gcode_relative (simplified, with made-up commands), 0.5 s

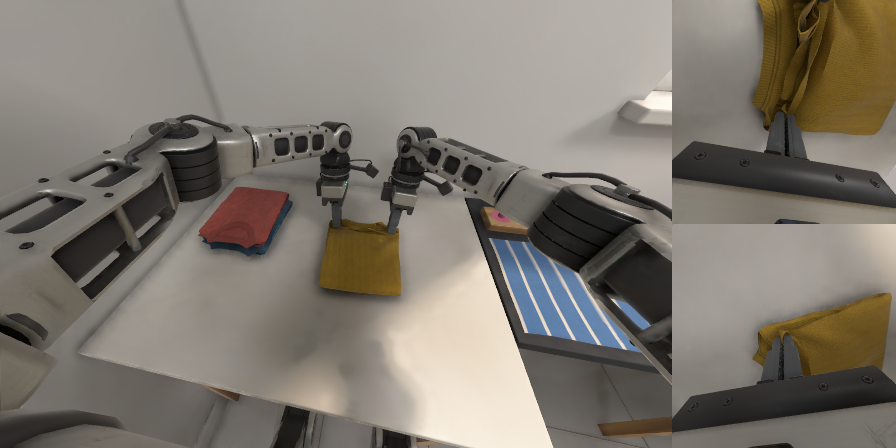R 535 -58 33, -21 7 -97, -98 1 21, 3. L 535 81 31, -22 -7 -97, -98 0 22, 2. Base. Camera 120 14 438, 70 12 -70, 17 -99 0

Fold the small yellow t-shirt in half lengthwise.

T1 G91 G1 X4.7 Y-0.3 Z-0.1 A-0.1 B0.4 C0.0 S14.0
T2 G91 G1 X4.3 Y-0.1 Z0.3 A0.0 B0.0 C0.0 S14.3
